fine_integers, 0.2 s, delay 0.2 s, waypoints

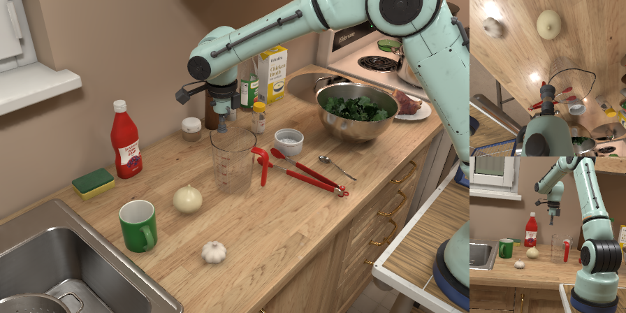R 378 -648 217, 0 1 -100, -21 -98 0, 40. Camera 1001 -50 746, -61 -55 -57, -67 74 1
37842,-64773,21729,-31200,3250,80,4000

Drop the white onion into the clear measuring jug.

44701,-68237,16329,-31302,2826,-14,4000
